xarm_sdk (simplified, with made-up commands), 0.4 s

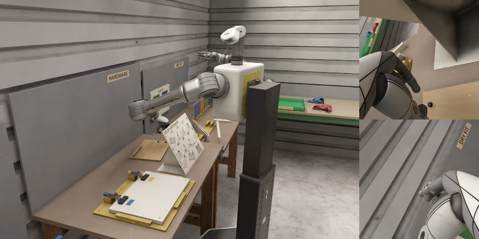R 535 -384 620, 63 77 11, 78 -63 -4, 104, tips 9 -10 133, 25 112 135, 7 113 135, -11 113 131. L 582 12 110, 27 -15 -95, 56 83 3, 12, tips 16 -31 122, 18 -71 123, 7 -47 81, -11 -44 71. Base. Camera -649 1398 809, 59 -75 -31, -79 -61 0
right.set_servo_cartesian([535.3, -384.1, 620.2, -21.7, -83.1, -107.2])
right.set_gripper_position(850)
right.move_thumb(8.8, -9.9, 133.1)
right.move_index(24.9, 112.2, 134.9)
right.move_middle(6.5, 112.7, 135.3)
right.move_ring(-11.4, 113.1, 131.4)
left.set_servo_cartesian([581.6, 11.6, 109.9, 178.4, 17.7, 145.2])
left.set_gripper_position(97)
left.move_thumb(16.5, -31.0, 122.1)
left.move_index(18.0, -71.1, 123.5)
left.move_middle(6.5, -46.8, 80.5)
left.move_ring(-10.8, -43.8, 71.0)
base.move(0.0, 0.0, 0.0)

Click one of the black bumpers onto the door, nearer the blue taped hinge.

right.set_servo_cartesian([535.2, -384.5, 620.1, -20.6, -83.1, -108.2])
left.set_servo_cartesian([607.1, -48.0, 64.9, 179.6, 18.0, 136.8])
left.set_gripper_position(94)
left.move_thumb(16.1, -31.1, 122.1)
left.move_index(17.9, -70.0, 123.5)
left.move_middle(6.3, -47.0, 80.6)
left.move_ring(-10.8, -43.8, 71.1)
